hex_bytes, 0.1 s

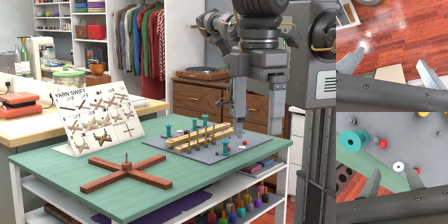R 298 518 1689, 1 100 0, -11 0 99, 49. L 150 179 674, 0 100 0, 30 0 -95, 110. Base. Camera 600, 0 24 97, 100 1 0

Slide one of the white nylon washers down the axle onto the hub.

7C282085F8007FF7F88DD800800800800800800000800800800
